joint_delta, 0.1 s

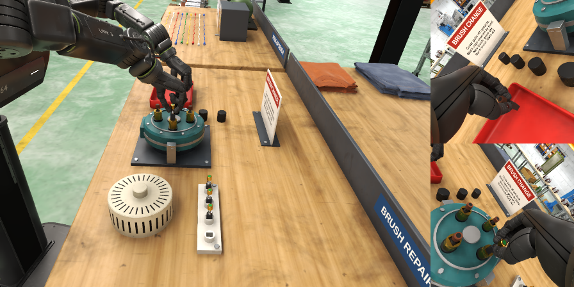R joints 116 16 -117 105 71 -42 67, 505 68 1030, 5 2 -100, 80 60 5, 4, tips 12 31 103, 20 46 105, 5 48 105, -8 34 51, -18 34 46. L joints 112 93 -126 123 61 -43 32, 448 364 944, 5 -1 -100, -98 18 -5, 3, tips 13 -31 104, 20 -46 105, 6 -48 105, -8 -35 51, -18 -34 46. Torso joints 728. Base. Camera 731 -655 1435, -12 82 -56, 98 19 7

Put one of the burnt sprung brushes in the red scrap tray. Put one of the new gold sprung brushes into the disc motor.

R494498495502486503511497t500502500i500499500m500498500r500500500l500500500 L492497493498486512510497t500498499i499501499m500501499r500500500l501500501 B500500500
